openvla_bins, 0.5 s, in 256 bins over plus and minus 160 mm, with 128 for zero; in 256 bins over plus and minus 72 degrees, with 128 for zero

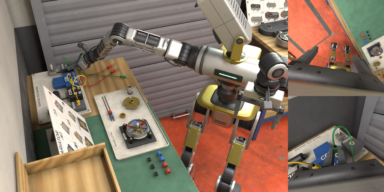R -416 -162 1719, -86 32 39, 9 -65 75, 12. L 361 74 997, -1 75 66, -89 -31 35, 110. Base. Camera 1096, 0 -75 -66

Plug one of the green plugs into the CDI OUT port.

128 142 135 128 128 128 0 128 128 128 128 128 128 255 128 128 128
